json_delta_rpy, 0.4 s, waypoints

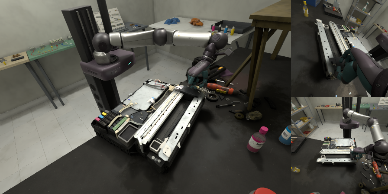R 609 92 131, 18 -17 -97, -59 -81 4, 5, tips 18 33 106, 18 62 108, 7 43 74, -10 40 66, -22 39 60. Base. Camera 804 -498 583, -53 57 -63, 78 61 -11

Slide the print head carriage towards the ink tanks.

{"arm": {"position": {"x": 0.4, "y": -0.3, "z": -1.4}, "rotation": {"roll": 0.1, "pitch": 0.0, "yaw": 0.0}, "thumb": {"thumb_x": 0.0, "thumb_y": -0.2, "thumb_z": 0.0}, "index": {"index_x": -0.6, "index_y": 0.1, "index_z": -0.1}, "middle": {"middle_x": 0.0, "middle_y": 0.0, "middle_z": 0.1}, "ring": {"ring_x": 0.0, "ring_y": 0.0, "ring_z": -0.2}, "little": {"little_x": 0.2, "little_y": 0.0, "little_z": 0.1}}, "base": {"forward": -0.1, "left": -0.1, "turn_left": 0.0}}
